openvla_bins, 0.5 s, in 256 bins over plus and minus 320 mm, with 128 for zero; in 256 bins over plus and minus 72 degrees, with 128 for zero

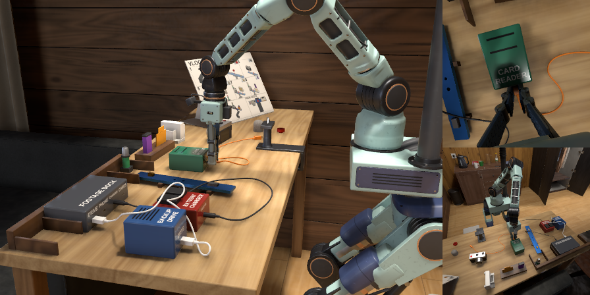R -25 30 1449, -2 95 32, 23 -30 92, 13. Base. Camera 506, -1 -95 -30

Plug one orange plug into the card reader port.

127 128 128 127 132 128 13 128 128 128
